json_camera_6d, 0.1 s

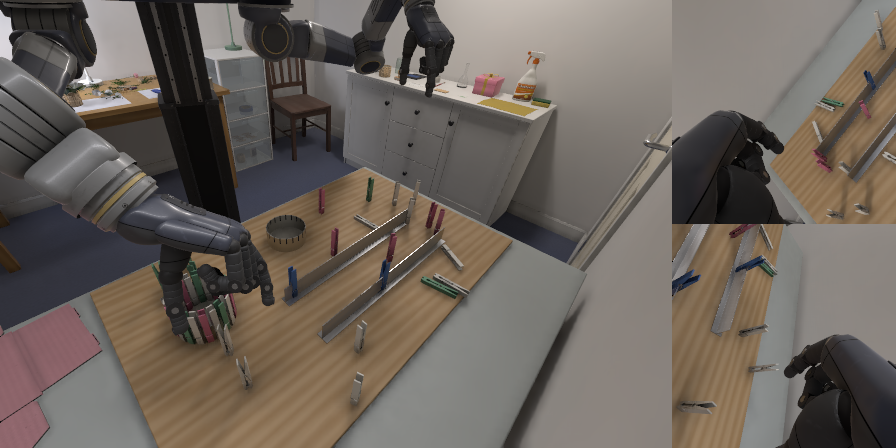R -121 92 339, 13 96 25, 91 -22 35, 53, tips 15 0 125, 15 93 126, 6 44 74, -10 40 66, -22 39 59. L 169 -295 647, -5 79 62, -40 -58 71, 54, tips 15 0 125, 15 -93 126, 6 -44 74, -10 -40 66, -21 -39 60. Base. Camera 473, 4 -79 -61
{"right": {"position": [-0.121, 0.092, 0.339], "rotation": [-0.390, -0.185, 0.902, 0.911, -0.220, 0.349], "gripper": 0.053, "thumb": [0.015, 0.000, 0.125], "index": [0.015, 0.093, 0.126], "middle": [0.006, 0.044, 0.074], "ring": [-0.010, 0.040, 0.066], "little": [-0.022, 0.039, 0.059]}, "left": {"position": [0.169, -0.295, 0.647], "rotation": [-0.913, 0.215, -0.345, -0.404, -0.579, 0.708], "gripper": 0.054, "thumb": [0.015, 0.000, 0.125], "index": [0.015, -0.093, 0.126], "middle": [0.006, -0.044, 0.074], "ring": [-0.010, -0.040, 0.066], "little": [-0.021, -0.039, 0.060]}, "base": [0.000, 0.000, 0.000]}

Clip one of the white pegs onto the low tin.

{"right": {"position": [-0.121, 0.098, 0.343], "rotation": [-0.384, -0.200, 0.901, 0.915, -0.214, 0.342], "gripper": 0.040, "thumb": [0.015, 0.009, 0.124], "index": [0.015, 0.082, 0.125], "middle": [0.006, 0.043, 0.075], "ring": [-0.010, 0.040, 0.066], "little": [-0.022, 0.039, 0.059]}, "left": {"position": [0.169, -0.277, 0.662], "rotation": [-0.924, 0.202, -0.325, -0.380, -0.583, 0.718], "gripper": 0.040, "thumb": [0.015, -0.009, 0.124], "index": [0.015, -0.082, 0.125], "middle": [0.006, -0.043, 0.075], "ring": [-0.010, -0.040, 0.067], "little": [-0.021, -0.039, 0.060]}, "base": [0.000, 0.000, 0.000]}
